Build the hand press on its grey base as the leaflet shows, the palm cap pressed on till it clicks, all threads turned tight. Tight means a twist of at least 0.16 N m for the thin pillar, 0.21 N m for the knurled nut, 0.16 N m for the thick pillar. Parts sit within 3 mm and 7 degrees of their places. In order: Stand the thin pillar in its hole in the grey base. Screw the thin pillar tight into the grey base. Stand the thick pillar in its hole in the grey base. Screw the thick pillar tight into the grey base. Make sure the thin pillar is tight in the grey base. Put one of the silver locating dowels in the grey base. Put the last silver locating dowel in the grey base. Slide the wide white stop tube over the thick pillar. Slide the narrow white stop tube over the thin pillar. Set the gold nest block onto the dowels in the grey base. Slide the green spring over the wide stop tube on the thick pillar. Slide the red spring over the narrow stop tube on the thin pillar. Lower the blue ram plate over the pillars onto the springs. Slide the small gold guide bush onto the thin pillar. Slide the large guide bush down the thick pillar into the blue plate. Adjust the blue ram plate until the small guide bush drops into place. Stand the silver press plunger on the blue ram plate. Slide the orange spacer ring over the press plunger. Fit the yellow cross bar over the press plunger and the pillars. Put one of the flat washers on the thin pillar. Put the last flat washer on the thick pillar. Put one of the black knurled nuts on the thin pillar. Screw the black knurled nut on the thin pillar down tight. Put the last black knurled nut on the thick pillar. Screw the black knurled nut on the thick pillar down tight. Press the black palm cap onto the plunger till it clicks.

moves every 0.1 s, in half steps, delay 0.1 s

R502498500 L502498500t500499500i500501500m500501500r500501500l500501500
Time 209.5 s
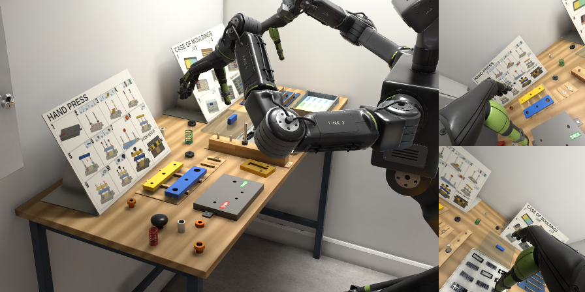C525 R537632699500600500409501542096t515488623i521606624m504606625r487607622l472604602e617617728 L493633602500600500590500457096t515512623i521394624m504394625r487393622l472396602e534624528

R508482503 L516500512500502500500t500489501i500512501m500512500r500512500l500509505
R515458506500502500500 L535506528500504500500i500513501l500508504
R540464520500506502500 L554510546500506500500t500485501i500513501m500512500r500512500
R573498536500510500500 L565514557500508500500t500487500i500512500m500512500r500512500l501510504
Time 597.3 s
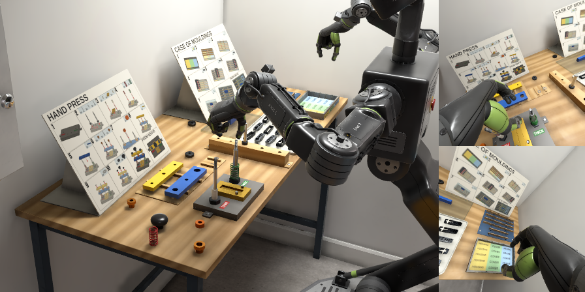C525 R599648757500600499430501571026t515518625i515575626m507544574r490540566l479539560e685634749 L506660599511594531592502461035t516478624i523428625m506428625r490460566l478460559e564629509

L433500401499490498500
L433500401499490498500
L433498401500490500500
L433498401502490499500
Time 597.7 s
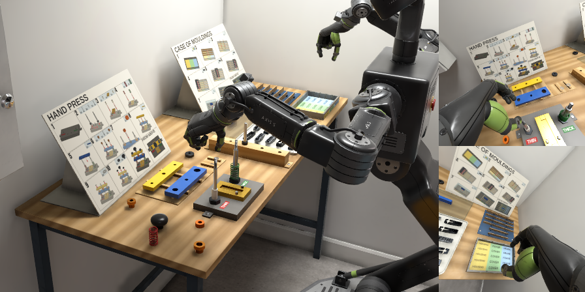C525 R599648757500600499430500571026t515518625i515575626m507544574r490540566l479539560e685634749 L491660578510594532595501468035t516478624i523428625m506428625r490460566l478460559e569627507

L434500401502490499500
L435500402500490500500
L433498403499490498500
L433500403499490498500
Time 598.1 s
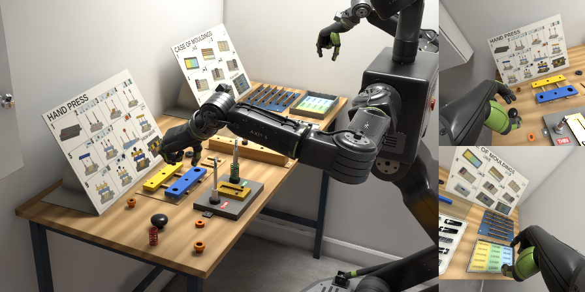C525 R599648757500600499430500571026t515518625i515575626m507544574r490540566l479539560e685634749 L477660556508594533597501475035t516478624i523428625m506428625r490460566l478460559e565629509

L435508407500490500500
L448540425500492500500
L461576448498494501500
L481602474
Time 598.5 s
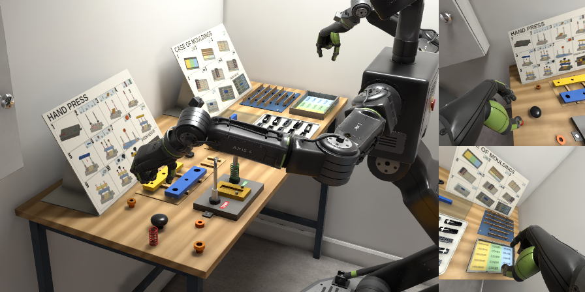C525 R599648757500600499430500571026t515518625i515575626m507544574r490540566l479539560e685634749 L465666538507594534598499481035t516478624i523428625m506428625r490460566l478460559e558632512

L494608492
L499590498
L500562500
L501532502
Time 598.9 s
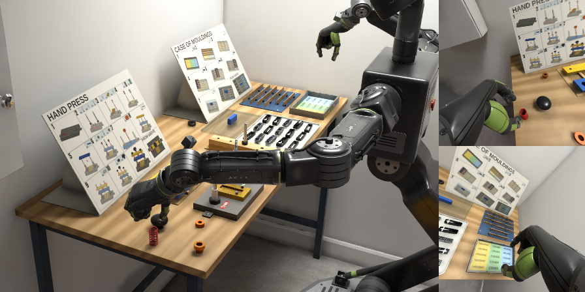C525 R599648757500600499430500571026t515518625i515575626m507544574r490540566l479539560e685634749 L463687536507594534598500481035t516478624i523428625m506428625r490460566l478460559e558634513

L500514504
hold
hold
hold
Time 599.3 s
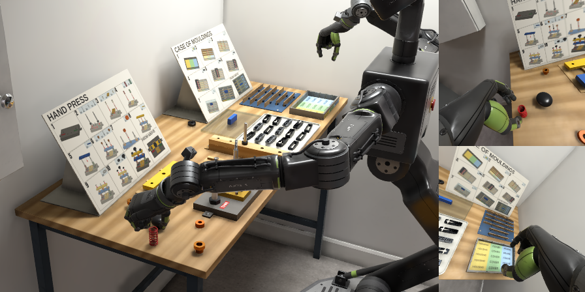C525 R599648757500600499430500571026t515518625i515575626m507544574r490540566l479539560e685634749 L463690536507594533598500481035t516478624i523428625m506428625r490460566l478460559e558634513

hold
hold
L501496502
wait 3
L501506506
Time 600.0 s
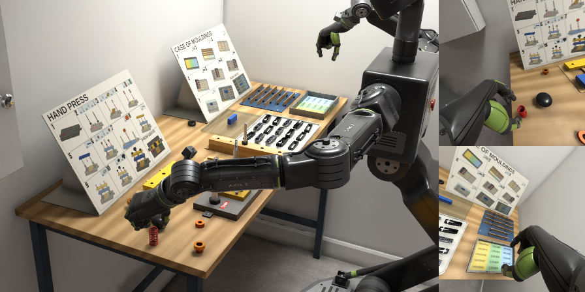C525 R599648757500600499430500571026t515518625i515575626m507544574r490540566l479539560e685634749 L463690536507594533598500481035t516478624i523428625m506428625r490460566l478460559e558634513

L502516513
L503524516500498500500
L503530516
L503534510
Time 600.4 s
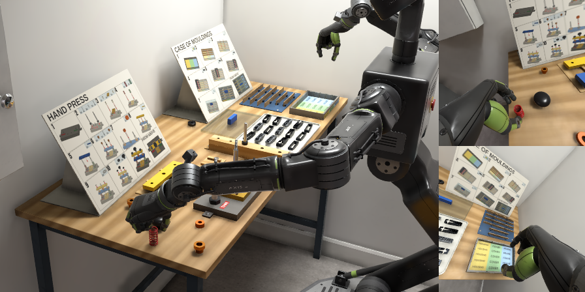C525 R599648757500600499430500571026t515518625i515575626m507544574r490540566l479539560e685634749 L464694539506594534598500482035t516478624i523428625m506428625r490460566l478460559e558634513

L500534504
L499530503
L501522502
L500512500
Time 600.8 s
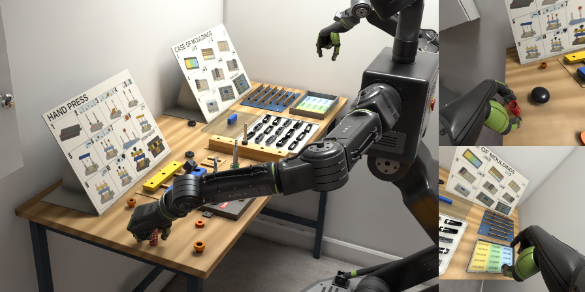C525 R599648757500600499430500571026t515518625i515575626m507544574r490540566l479539560e685634749 L464701539506594534598500482035t516478624i523428625m506428625r490460566l478460559e556636513

hold
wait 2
Lt499495500i500504500m500504500
hold
hold
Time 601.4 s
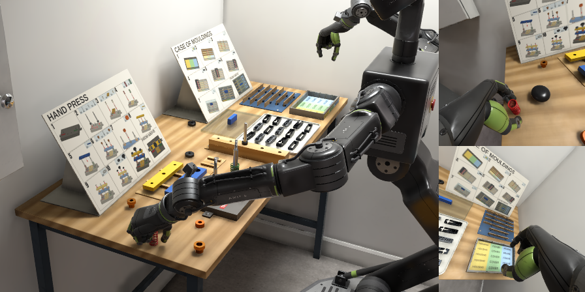C525 R599648757500600499430500571026t515518625i515575626m507544574r490540566l479539560e685634749 L464702539506594534598500482031t515476624i523430625m506430625r490460566l478460559e556636514

Lt500496500i500504500m500504500
Lt500496500
Lt500496500i500504500m500504500
L501498502t500496500i500504500m500504500
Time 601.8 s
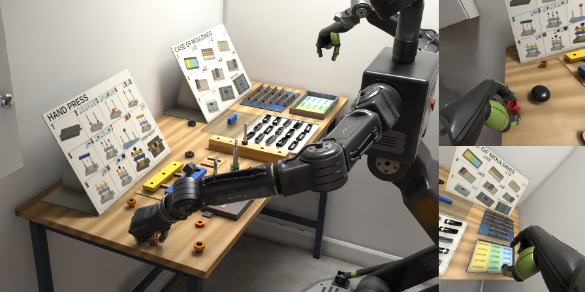C525 R599648757500600499430500571026t515518625i515575626m507544574r490540566l479539560e685634749 L464702539506594534598500482022t515471624i523435625m506434625r490460566l478460559e556636514

Lt500496500m500504500
Lt500501500i500499500m500504500
Lt500501500m500504501
Lt500498499i500501500m500499500
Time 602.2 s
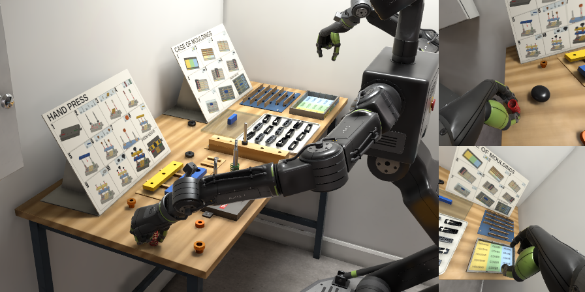C525 R599648757500600499430500571026t515518625i515575626m507544574r490540566l479539560e685634749 L464702539506594534598500482018t515470625i523436625m506438625r490460566l478460559e556636514

Lt501492498i500503499m500500499r500500499l501500499
Lt501491498r500500497l501500497
Lt500494499m500502499
Li500504499m500503499r500500497
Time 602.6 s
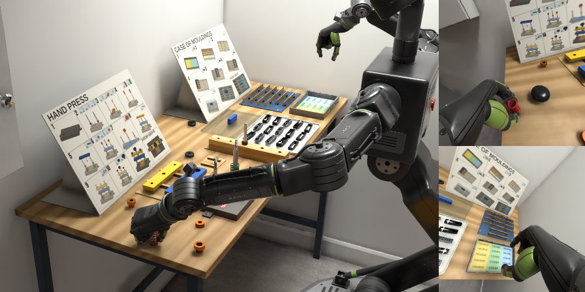C525 R599648757500600499430500571026t515518625i515575626m507544574r490540566l479539560e685634749 L464702539506594534598500482016t515467624i524436625m506437625r490460564l479460557e556636514

Lt500494499m500504499r500500497l500500498
Ll500500498
Lt501493498r500500497l500500498
Ll500499498
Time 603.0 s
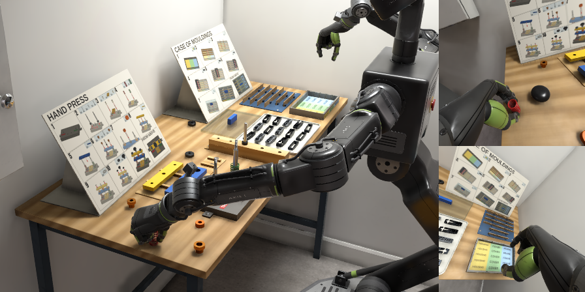C525 R599648757500600499430500571026t515518625i515575626m507544574r490540566l479539560e685634749 L464702539506594534598500482015t515468624i524436625m507438625r490460561l479460555e556636514

L500492500r500499498l500499498
L500482500
L502468504
L505454506r500499499l500499499
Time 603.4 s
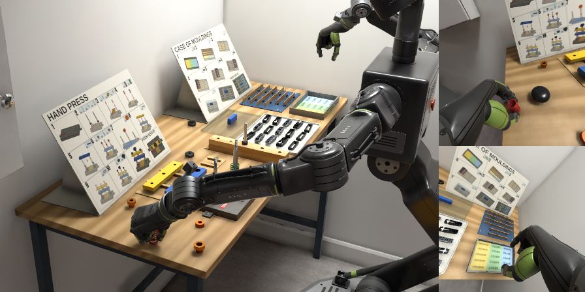C525 R599648757500600499430500571026t515518625i515575626m507544574r490540566l479539560e685634749 L464700539506594533598500482015t515468624i524436625m507438625r490459559l478459553e557635513

L518442518
L538434542
L554428561
L561426573t502492498i499505499r499499499
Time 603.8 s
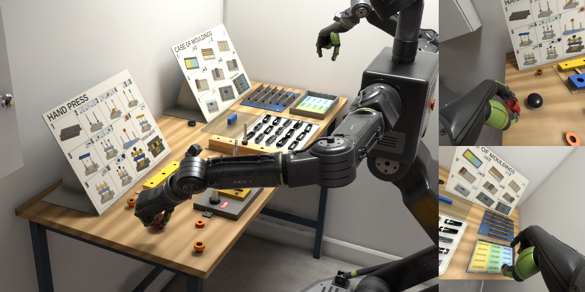C525 R599648757500600499430501571026t515518625i515575626m507544574r490540566l479539560e685634749 L469687545506594533598500482015t515468624i524436625m507438625r490458558l478458552e564629509

L565426575t502491498m499504498r499499498l500500499
L566426577
L566426577m500505498r500499499
L566428577i499506499e523490493
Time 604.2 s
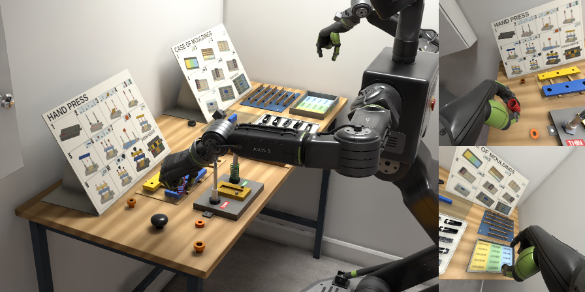C525 R599648757500600499430500571026t515518625i515575626m507544574r490540566l479539560e685634749 L483671561505594533598501482015t515467624i524436625m506439624r490458556l478458551e573622506

L566428577
L563428576
L555454564501502497500
L538498546
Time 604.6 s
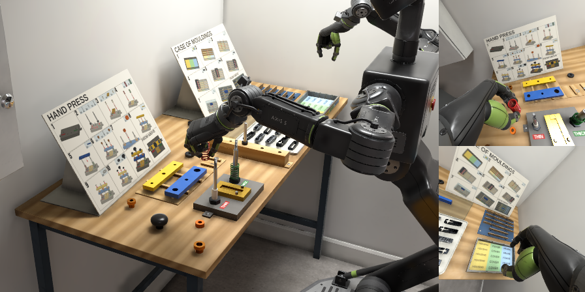C525 R599648757500600499430500571026t515518625i515575626m507544574r490540566l479539560e685634749 L497656577505594533598501482015t516468624i524437626m507439625r490457556l478458551e575622506

L519524526
L505526511
L501518502
L499510498
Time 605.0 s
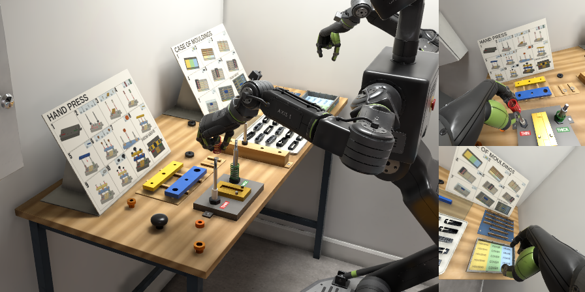C525 R599648757500600499430500571026t515518625i515575626m507544574r490540566l479539560e685634749 L501660582506594534598500481015t516468625i524437626m507439625r490457556l478458551e575621506

hold
L498500501
hold
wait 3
Lt500491497m500503499
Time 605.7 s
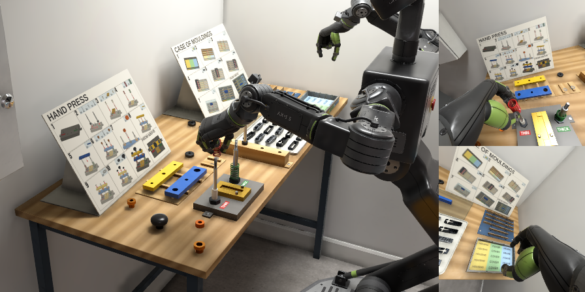C525 R599648757500600499430500571026t515518625i515575626m507544574r490540566l479539560e685634749 L501661582507594534598500481015t516468625i524437626m507439625r490457556l478458551e575621506

hold
L498500501
hold
hold
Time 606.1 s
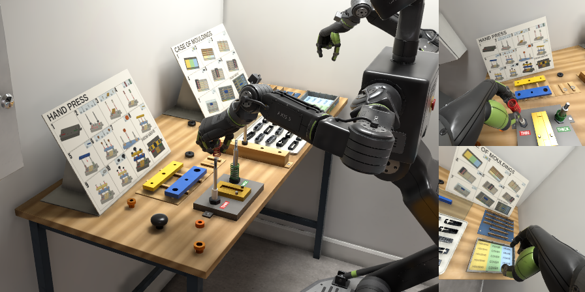C525 R599648757500600499430500571026t515518625i515575626m507544574r490540566l479539560e685634749 L501661582507594534598500481015t515467624i524437626m507439625r490457556l478458551e575621506

L499500498
hold
L500500500498500501500
L498500501497500504500
L496502500495500504500
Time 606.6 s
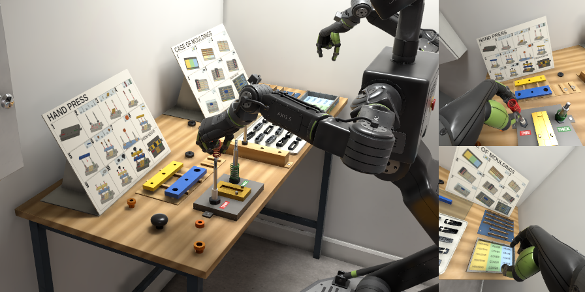C525 R599648757500600499430500571026t515518625i515575626m507544574r490540566l479539560e685634749 L501661582506594533598500481015t515467624i524437626m507439625r490457556l478458551e575621506

L495506498
L498508501
L500510500
L500510500
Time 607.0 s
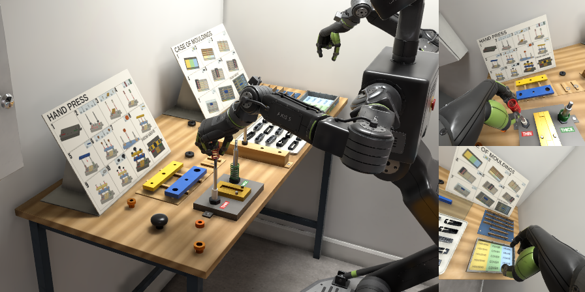C525 R599648757500600499430500571026t515518625i515575626m507544574r490540566l479539560e685634749 L500663582505595532598502481015t515467624i524437626m507439625r490457556l478458551e575621506

L500510500
L500512500
L498512501
L498510501
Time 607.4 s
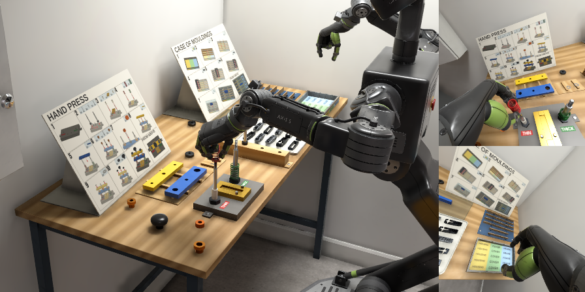C525 R599648757500600499430500571026t515518625i515575626m507544574r490540566l479539560e685634749 L500665582505595532598502481015t515467624i524437626m507439625r490457556l478458551e575621506

L498510501
L500510500t502491498i498506498
L500510500
L500510500
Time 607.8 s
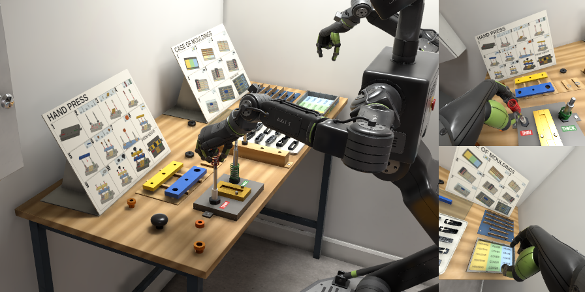C525 R599648757500600499430500571026t515518625i515575626m507544574r490540566l479539560e685634749 L500668582504595532598502481015t515468624i524437625m507439625r490457556l478458551e575621506

L498512501
L498512501
L498510501
L500510500
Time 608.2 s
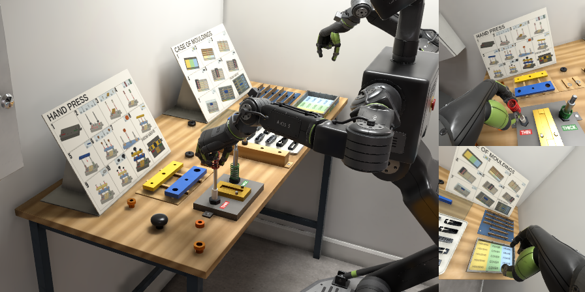C525 R599648757500600499430500571026t515518625i515575626m507544574r490540566l479539560e685634749 L500670582505595532598502481015t516468624i523437625m507439625r490457556l478458551e575621506

L500512500
hold
L498502501
hold
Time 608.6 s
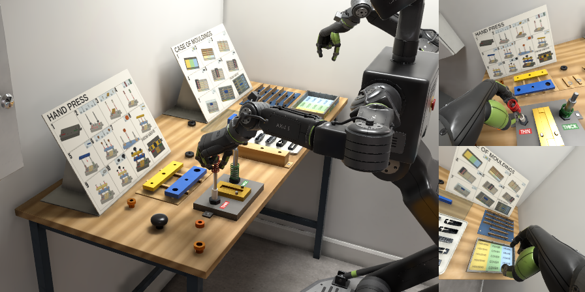C525 R599648757500600499430500571026t515518625i515575626m507544574r490540566l479539560e685634749 L500672582505595532598502481015t516468624i523437625m507439625r490457556l478458551e575621506

hold
L500502500
L498512501
L497526499
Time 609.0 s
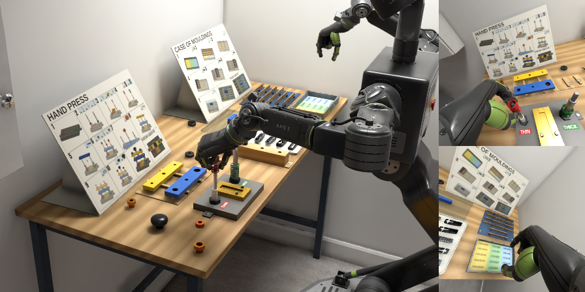C525 R599648757500600499430500571026t515518625i515575626m507544574r490540566l479539560e685634749 L500673582504595532598502481015t516468624i523437625m507439625r490457556l478458551e574621506

L497540499t500491497
L498548501
L498544501
L500532500
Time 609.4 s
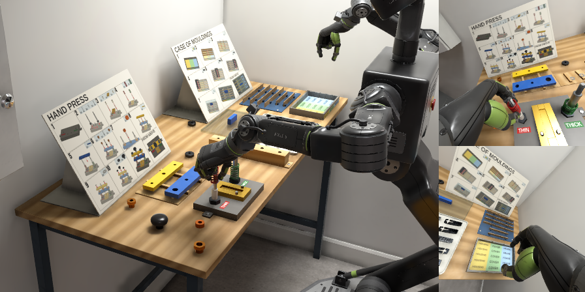C525 R599648757500600499430500571026t515518625i515575626m507544574r490540566l479539560e685634749 L500683582505595532598501481015t515468624i523437625m507439625r490457556l478458551e573622506

L500516500
hold
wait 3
L498500501
L499502498
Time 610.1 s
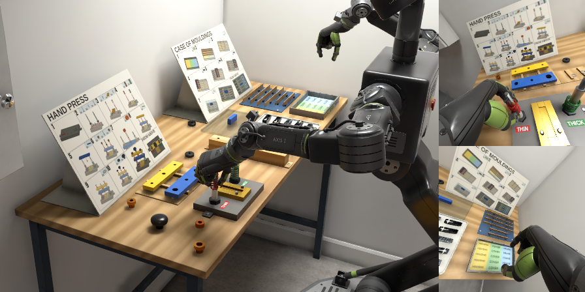C525 R599648757500600499430500571026t515518625i515575626m507544574r490540566l479539560e685634749 L500685582505595532598502481015t515468624i523437625m507439625r490457556l478458551e572622507

L499504498
hold
L496502502
L497500504
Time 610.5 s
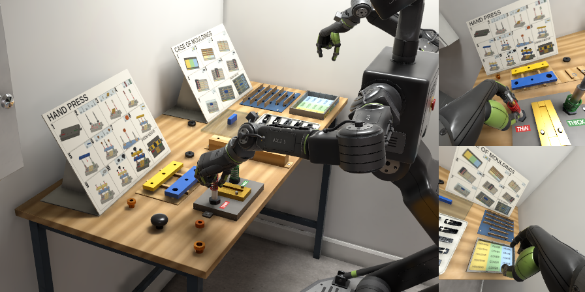C525 R599648757500600499430500571026t515518625i515575626m507544574r490540566l479539560e685634749 L500686582505595532598502481015t515468624i523437625m507439625r490457556l478458551e572622507

hold
L501500502
L503500501
L504500498
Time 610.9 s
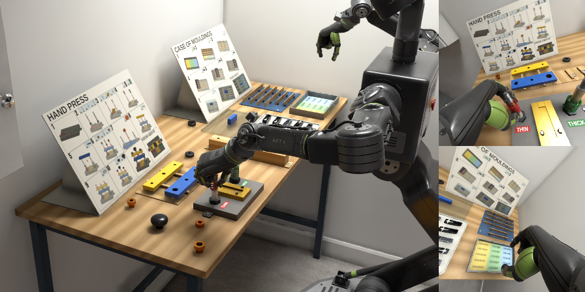C525 R599648757500600499430500571026t515518625i515575626m507544574r490540566l479539560e685634749 L500686582505595532598502481015t515468624i523437625m507439625r490457556l478458551e572622507

L501502497
hold
L496502500
hold
